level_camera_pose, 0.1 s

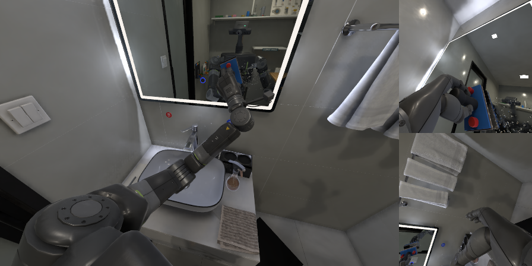R 519 313 19, -50 -9 86, 78 39 50, 96, tips 15 -12 123, 21 106 124, 4 106 125, -13 107 122, -28 104 102. L 134 145 590, 23 -1 97, 63 77 -14, 18, tips 15 -31 124, 23 -63 125, 6 -64 125, -10 -43 56, -22 -41 51. Base. Head 35 36. Camera 1439, -1 60 80, 100 1 0
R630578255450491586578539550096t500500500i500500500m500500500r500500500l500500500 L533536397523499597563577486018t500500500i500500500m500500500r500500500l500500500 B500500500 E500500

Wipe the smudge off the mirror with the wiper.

L534536401525495597563577488003t503477492i498512496m500511495 E499500
